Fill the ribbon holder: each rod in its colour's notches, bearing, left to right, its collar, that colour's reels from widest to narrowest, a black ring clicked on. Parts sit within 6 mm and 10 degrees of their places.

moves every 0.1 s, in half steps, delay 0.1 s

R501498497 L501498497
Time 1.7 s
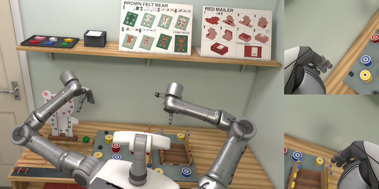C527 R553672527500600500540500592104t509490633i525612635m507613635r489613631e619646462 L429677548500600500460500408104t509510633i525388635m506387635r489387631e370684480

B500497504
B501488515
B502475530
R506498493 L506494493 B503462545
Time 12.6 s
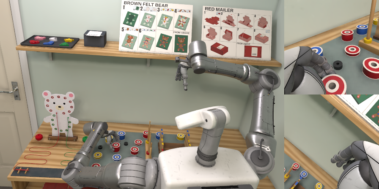C527 R558622529500600500488500599104t509490633i525612635m507613635r489613631e646600495 L474750552544588485467501406048t513481634i525418635m506416635r489457568e438712448

L529410493t500489498r500500497
L550402490t500488498i499506499r500499497
L565404486t501488499r500499497
L575412484t501488499r500499497
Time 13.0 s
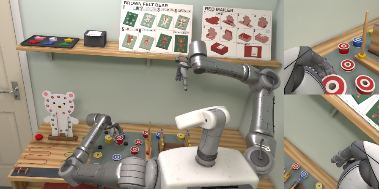C527 R558622529500600500488500599104t509490633i525612635m507613635r489613631e646600495 L480732551544589485467501406048t513482634i526419635m506417635r489456564e435707449

L579414483t501488499r500499498
L582414484t501488498i500505499
L582414484t501488498r500498499
L582414484t501488498
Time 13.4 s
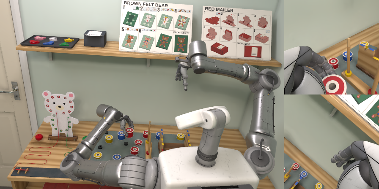C527 R558622529500600500488500599104t509490633i525612635m507613635r489613631e646600495 L496715548544589485467501406048t513482634i526419635m506417635r489455561e435704453

L583418482t500488499
L589430481t500488499
L595448481t500488499i499505500
L589472481t501488498
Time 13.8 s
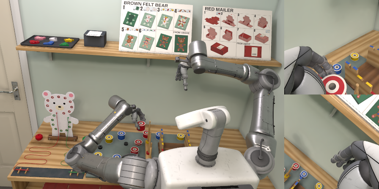C527 R558622529500600500488500599104t509490633i525612635m507613635r489613631e646600495 L513700544544588485467500406048t513482634i526419635m506417635r489453560e439699462

L575494484t501488498
L547504489t501488498
L521504494t500488498
Lt500488498
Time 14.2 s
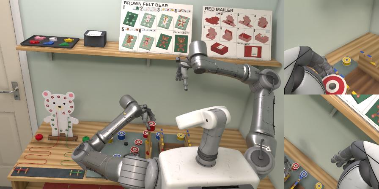C527 R558622529500600500488500599104t509490633i525612635m507613635r489613631e646600495 L526698542544588485467500406048t513482634i526418636m506417636r489453560e445699467

Lt500488498
Lt500488498
Lt500488498
L501500497t500488498
L501510497501500502500t500488498
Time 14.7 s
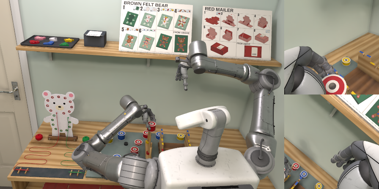C527 R558622529500600500488500599104t509490633i525612635m507613635r489613631e646600495 L527698542545588485467501406048t513482634i526418636m506417636r489453560e445700467

L502522499501502504500t500488499
L502536499t500488499
L502544499503500501500t500488498
L502548499t500488498
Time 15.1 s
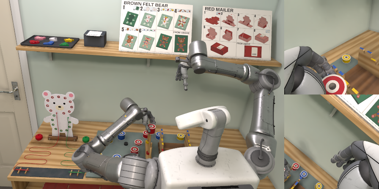C527 R558622529500600500488500599104t509490633i525612635m507613635r489613631e646600495 L527704542543589485466500406048t513482634i526418636m506417636r489453560e445702466

L501552497t500488498
L501560497t500488498e512536481
L501574497t500488498e514542475
L501582497t500488498e514542474
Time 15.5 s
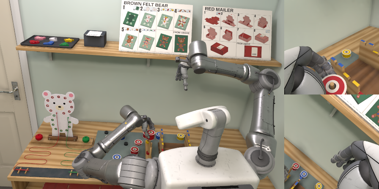C527 R558622529500600500488500599104t509490633i525612635m507613635r489613631e646600495 L527716542543589486466501406048t513482634i526418636m506417636r489453560e446708462

L501584497t500488498e514540474
L501582497t500488499
L501580497t500491499i500504499m500505498
L501568497t500497500i500501500m500502500
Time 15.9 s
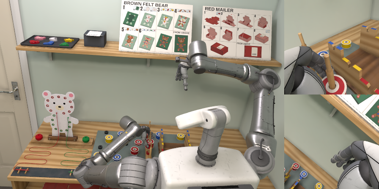C527 R558622529500600500488500599104t509490633i525612635m507613635r489613631e646600495 L527734542543589486466501406048t513482634i526418636m506417636r489453560e449717456

L500550500t500500499i500499500m500499500
L501526497t500501500
L501508497i500499500m500499500
Lt500501500i500499500m500499500
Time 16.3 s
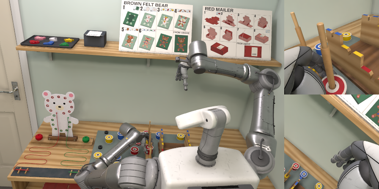C527 R558622529500600500488500599104t509490633i525612635m507613635r489613631e646600495 L527743542543589486466501406051t513484634i526417636m506416636r489453560e450721453

Lt500503500i500497500m500497500
Lt499506500i500493500m500494500r500501503
Lt499505500i500493500r500503506
Lt500502500r500503507
L499492498r500502507
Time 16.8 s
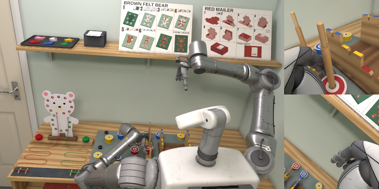C527 R558622529500600500488500599104t509490633i525612635m507613635r489613631e646600495 L527743542543589486466501406062t512489634i526411636m507410636r489455564e450721452

L490470502
L477446507r500500503
L464418512
L454400515
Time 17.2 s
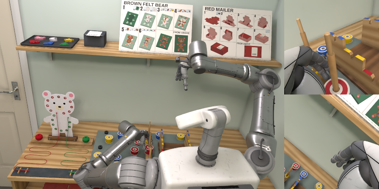C527 R558622529500600500488500599104t509490633i525612635m507613635r489613631e646600495 L524738543543589486466501406064t512489634i526409636m507410636r489457571e449719454

L451392516
L453398522
L463426550498500501500
L479460581497500499500
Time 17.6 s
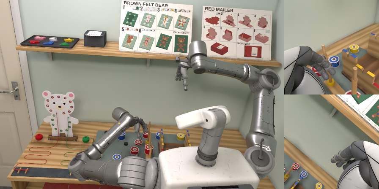C527 R558622529500600500488500599104t509490633i525612635m507613635r489613631e646600495 L515717547543589486466502406064t512489634i526409636m507410636r489457571e442706459

L501502600
L514532606
L522548605
L524552602502498499500
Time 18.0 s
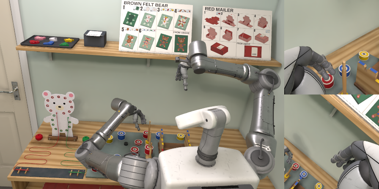C527 R558622529500600500488500599104t509490633i525612635m507613635r489613631e646600495 L513716566544588484466500406064t512489634i526409636m506410636r489457571e450699472

L523554600
L525558595
L530568580
L536576557501498502500
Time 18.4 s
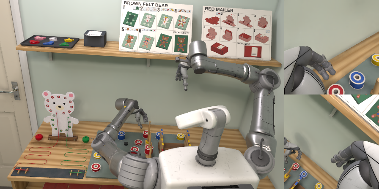C527 R558622529500600500488500599104t509490633i525612635m507613635r489613631e646600495 L517726587545588484466500406064t512489634i526409636m506409636r489457571e468694486

L535572525
L528554500
L514532491
hold
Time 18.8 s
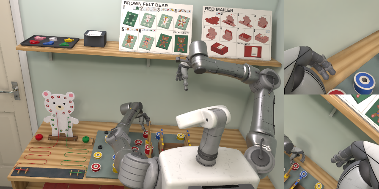C527 R558622529500600500488500599104t509490633i525612635m507613635r489613631e646600495 L524740594545588483466499406064t512489634i526409636m506409636r489457571e482692491

hold
L503498497
L503504497
L500520496
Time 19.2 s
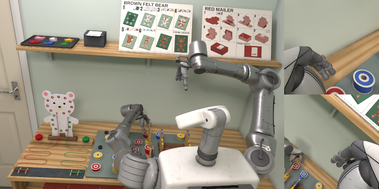C527 R558622529500600500488500599104t509490633i525612635m507613635r489613631e646600495 L524742594544588484467500406064t512489634i526409636m506409636r489457571e482693491

L500538494
L500546496
L500540496t500498500i500502500m500502500
L500524496t501494500i500505500m500506500
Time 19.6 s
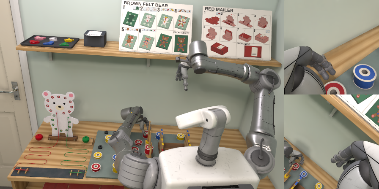C527 R558622529500600500488500599104t509490633i525612635m507613635r489613631e646600495 L524749594544588484467500406064t512489634i526409636m506409636r489457571e486694491

L500508496t501491500i500508500m500509500
Lt501496500i500505500m500505500
Lt500501500i500505500
Lt500499500i500501500m500502499
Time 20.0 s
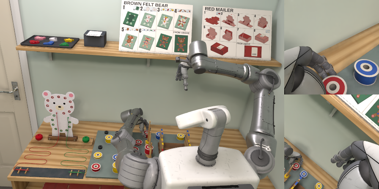C527 R558622529500600500488500599104t509490633i525612635m507613635r489613631e646600495 L525752594545588484467500406051t513483634i526416636m506416636r489457571e488694492

Lt500493500i499503500m500504499r500500498
Lt501488499i499504499m500505499r500500497
Lt501488499m500505499r500500497
L498496490t501488498i500506499m500508499r500500497
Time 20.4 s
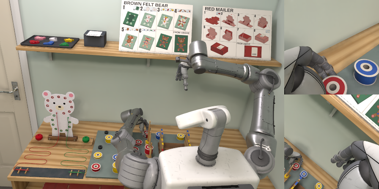C527 R558622529500600500488500599104t509490633i525612635m507613635r489613631e646600495 L525752594544588484467500406049t513482634i525418635m506417635r489457569e488694492

L498496488t501488498r500500497
Lt500489498r500500497
Lt500488498r500499497
Lt501488498m500507498r500499497
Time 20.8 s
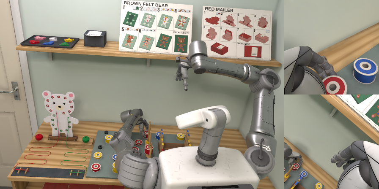C527 R558622529500600500488500599104t509490633i525612635m507613635r489613631e646600495 L524752594544588484467500406048t513482634i526418635m507417636r489456565e487695491

Lt501488498r500499497
L502488495t501488498
L502466493t501488498r500499498
L500440494t501488499
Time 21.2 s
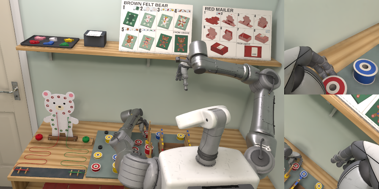C527 R558622529500600500488500599104t509490633i525612635m507613635r489613631e646600495 L525751594544588484467500406048t513482634i526419635m507417635r489455562e486695491

L498412494t501488499r500498499
L500394496t501488499
L500388496t501487498
L500390496t501487498e479454512
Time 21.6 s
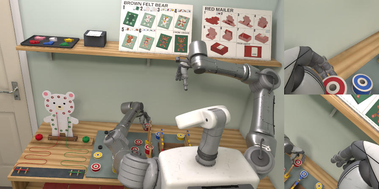C527 R558622529500600500488500599104t509490633i525612635m507613635r489613631e646600495 L524733593544588485467500406048t513482634i526419635m507418635r489453560e480694490

L501390497t501487498e486448514
L501390491t501488498e486450514
L502392478t501488498
L504406454t501488498
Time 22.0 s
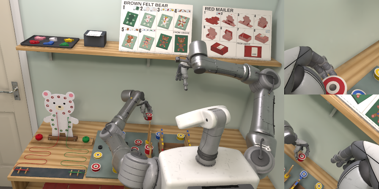C527 R558622529500600500488500599104t509490633i525612635m507613635r489613631e646600495 L524711592544588485467500406048t513482634i526419635m507417635r489453560e474685492

L503428428t501488499
L503454407t501488499
L503476394t501488499
L505488389t501487498
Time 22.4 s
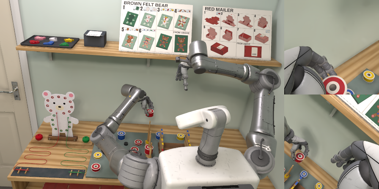C527 R558622529500600500488500599104t509490633i525612635m507613635r489613631e646600495 L525698577544589485467501405048t513482634i526419635m507418635r489453560e463686487

L507494388t501487498
L508498390t501487498
L506504391t501488498
L506510402t501488498
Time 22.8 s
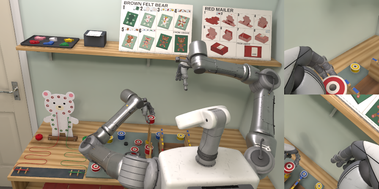C527 R558622529500600500488500599104t509490633i525612635m507613635r489613631e646600495 L526697555544589486467501405048t513482634i526419635m507417635r489453560e452695476

L505512423t501488498
L504510447t501488499
L503506473t501488499
Lt501488499
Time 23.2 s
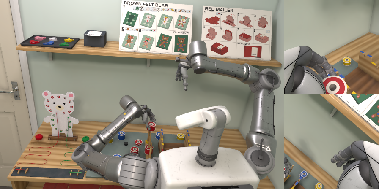C527 R558622529500600500488500599104t509490633i525612635m507613635r489613631e646600495 L526699541545588485467501406048t513482634i526419635m507418635r489453560e445700467

Lt501487498
Lt501487498
Lt501487498
Lt501488498
L501500502t501488498
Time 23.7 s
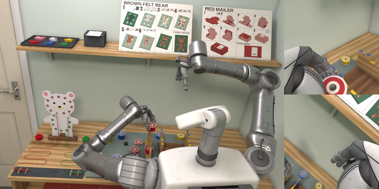C527 R558622529500600500488500599104t509490633i525612635m507613635r489613631e646600495 L526699541545588484467500406048t513482634i526419635m507417635r489453560e445700467

Lt501488498
Lt501488499
Lt501488499
Lt501487499
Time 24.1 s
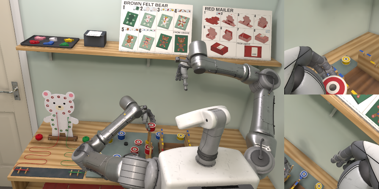C527 R558622529500600500488500599104t509490633i525612635m507613635r489613631e646600495 L526700542545588484467500406048t513482634i526419635m507418635r489453560e445700467

Lt501487498
L504506499501500502500t501487498
L504518500501500504500t501488498
L504530500501500504500t501488498
L502540499t501488498
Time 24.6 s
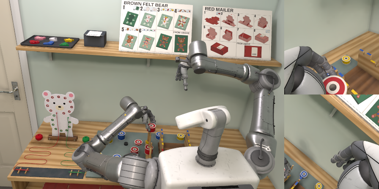C527 R558622529500600500488500599104t509490633i525612635m507613635r489613631e646600495 L527702542543589485467500406048t513482634i526419635m507417635r489453560e446701467

L502546499t501487498
L501550497t501487499
L499556498t501488499
L499566498t501488499
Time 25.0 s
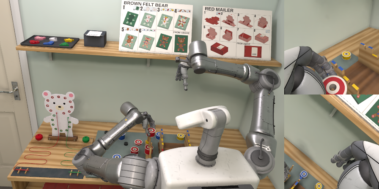C527 R558622529500600500488500599104t509490633i525612635m507613635r489613631e646600495 L527711542543589485466500406048t513482634i526419635m507417635r489453560e446706464

L501576497t501487498
L503580497t501489498i499504499m500506499
L501570497503500501500t500495500i500502500m500503500
L501556497t500501500i501500500m500500499
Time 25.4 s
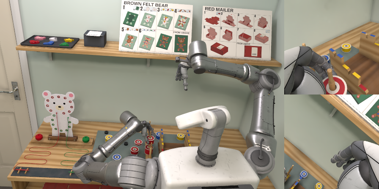C527 R558622529500600500488500599104t509490633i525612635m507613635r489613631e646600495 L527726542543589485467500406048t513482634i526419635m507417635r489453560e448713459

L502532499i500499500m500499500
L502514499500500500500
Lt500501500i500499500m500499500
L501498497t500502500i500498500m500498500
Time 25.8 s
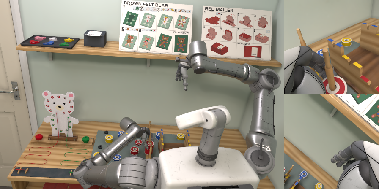C527 R558622529500600500488500599104t509490633i525612635m507613635r489613631e646600495 L527734542543589485466501406052t513484634i526417635m507416636r489453560e449717456

Lt499506500i500494500m500495500r500501502
Lt499505500i500493500m500494500r500502505
Lt500503500i499495500r500501506
L501494497r500501506
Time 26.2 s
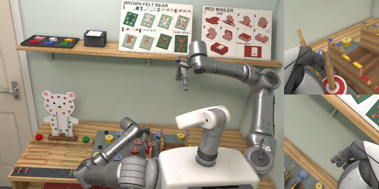C527 R558622529500600500488500599104t509490633i525612635m507613635r489613631e646600495 L527734542543589485466500406061t512489634i526412635m507411636r489454563e449717456

L501474497501500502500r500501505
L499452498501500504500r500502504
L486456503506500515500
L467480510509500529500
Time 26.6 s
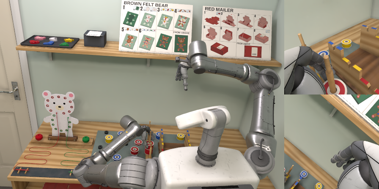C527 R558622529500600500488500599104t509490633i525612635m507613635r489613631e646600495 L527730542541590486466501406064t512489634i525410635m507409635r489456570e448715457

L441514518512500536500r500500501
L423538523512500536500
L420552521513500536500
L432552519513498536500
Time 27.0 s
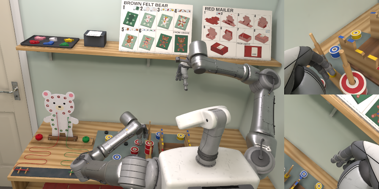C527 R558622529500600500488500599104t509490633i525612635m507613635r489613631e646600495 L515731546521598492466500406064t512489634i525410635m507409635r489457571e444709459

L461550510511498528500
L486544503507500519500
L501528497
L503512497501500504500
